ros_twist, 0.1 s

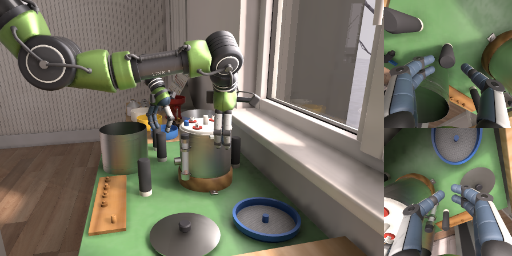R 663 -188 201, -1 0 -100, -41 -91 0, 12, tips 0 -15 145, 12 14 146, -12 14 146. L 532 187 139, 0 0 -100, 59 -80 0, 51, tips 0 34 145, 12 -34 147, -12 -33 147. Base. Camera 450 -850 452, 18 94 -29, 98 -19 -1

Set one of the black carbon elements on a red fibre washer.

right_twist: {linear: {x: 0.000, y: 0.000, z: 0.000}, angular: {x: 0.00, y: 0.00, z: 0.00}}
right_gripper: {position: 0.012}
right_thumb: {thumb_x: 0.000, thumb_y: 0.000, thumb_z: 0.000}
right_index: {index_x: 0.000, index_y: 0.000, index_z: 0.000}
right_middle: {middle_x: 0.000, middle_y: 0.000, middle_z: 0.000}
left_twist: {linear: {x: 0.000, y: -0.001, z: -0.044}, angular: {x: 0.01, y: -0.04, z: -0.04}}
left_gripper: {position: 0.049}
left_thumb: {thumb_x: 0.000, thumb_y: -0.024, thumb_z: 0.001}
left_index: {index_x: 0.000, index_y: 0.024, index_z: 0.000}
left_middle: {middle_x: 0.000, middle_y: 0.029, middle_z: 0.001}
cmd_vel: {linear: {x: 0.000, y: 0.000}, angular: {z: 0.00}}
